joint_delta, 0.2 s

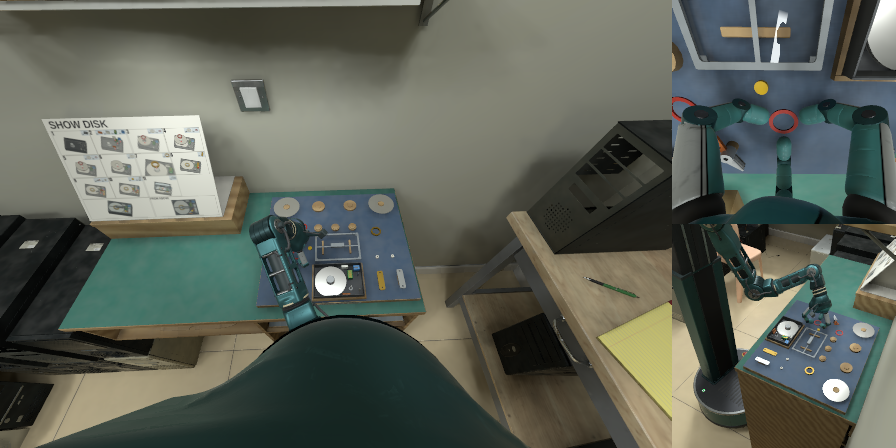R joints -33 17 102 -31 -92 -136, 465 182 876, 0 0 -100, -94 34 0, 38, tips 0 -27 136, 24 14 136, -24 14 136. Torso joints 690. Base. Head 7 54. Camera 103 9 1576, 58 7 -81, 12 -99 0

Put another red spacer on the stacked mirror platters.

R500499498500503502499t500500500i500500499m501499499 B500500500
